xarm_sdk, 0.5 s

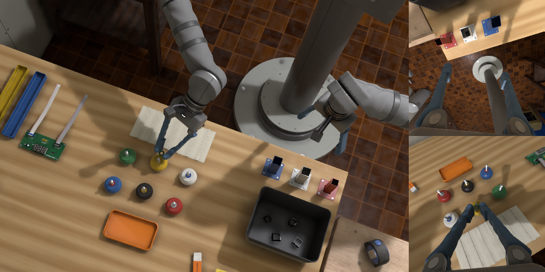R 738 -181 69, 69 -10 -72, -14 -99 0, 15. L 472 158 149, 0 0 -100, -24 -97 0, 124. Camera 1110 132 1492, -31 -16 -94, -55 83 4
right.set_servo_cartesian([738.4, -181.0, 69.0, 180.0, -44.3, -7.9])
right.set_gripper_position(101)
left.set_servo_cartesian([472.3, 157.8, 149.5, -180.0, 0.0, -13.6])
left.set_gripper_position(850)

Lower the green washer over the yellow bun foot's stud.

right.set_servo_cartesian([752.3, -182.3, 56.8, 180.1, -44.6, -7.8])
right.set_gripper_position(75)
left.set_servo_cartesian([472.1, 157.7, 149.7, -180.0, 0.0, -13.6])
